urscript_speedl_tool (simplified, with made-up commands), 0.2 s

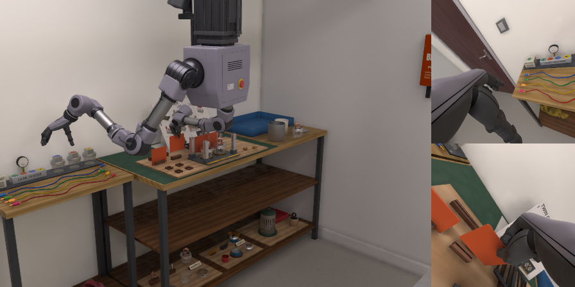R -233 739 2721, 18 92 34, -75 -9 66, 0, tips 15 39 123, 21 51 125, 5 51 124, -12 42 57, -28 39 52. L -707 570 1989, -9 99 9, 100 9 2, 96, tips 15 12 123, 26 -105 124, 5 -106 125, -16 -106 122, -40 -102 103. Base. Camera 897, 0 28 96, 100 0 0

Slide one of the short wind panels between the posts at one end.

right: speedl(in_tool([-0.151, -0.002, -0.089, 0.23, -0.05, 0.60]), a=5)
right: rq_move(254)
right: set_thumb([0.000, 0.000, 0.000])
right: set_index([0.000, 0.000, 0.000])
right: set_middle([0.000, -0.005, 0.005])
right: set_ring([-0.001, 0.008, -0.007])
right: set_little([-0.002, 0.008, -0.007])
left: speedl(in_tool([0.000, 0.000, 0.000, 0.00, 0.00, 0.00]), a=5)
left: rq_move(0)
left: set_thumb([0.000, 0.000, 0.000])
left: set_index([0.000, 0.000, 0.000])
left: set_middle([0.000, 0.000, 0.000])
left: set_ring([0.000, 0.000, 0.000])
left: set_little([0.000, 0.000, 0.000])
set_base([0.000, 0.000, 0.00])
